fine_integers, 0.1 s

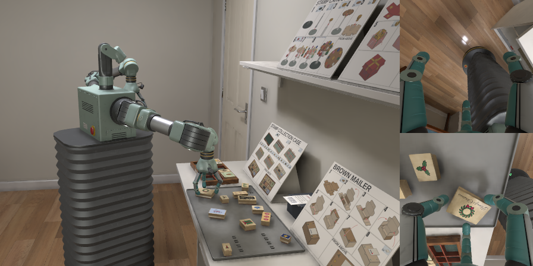R 315 -389 858, 0 0 -100, -57 83 0, 76, tips 0 -46 146, 40 23 146, -40 23 147. L 303 330 1114, 0 0 -100, 76 -65 0, 142, tips 0 82 147, 71 -41 147, -71 -41 147. Base. Camera -599 -1587 1507, 57 78 -25, 81 -58 2
31455,-38918,85822,-9284,29985,-47,7558,0,-4552,14625,3980,2305,14646,-3973,2291,14654,30328,33006,111403,28468,13180,-17,14210,0,8200,14657,7109,-4104,14653,-7109,-4104,14653,0,0,0

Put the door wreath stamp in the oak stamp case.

31410,-38916,85201,-9275,29984,-42,7614,0,-4578,14628,4013,2316,14649,-4009,2305,14657,30329,32996,111405,28457,13175,-28,14210,0,8202,14656,7110,-4105,14652,-7110,-4105,14652,1,1,-1
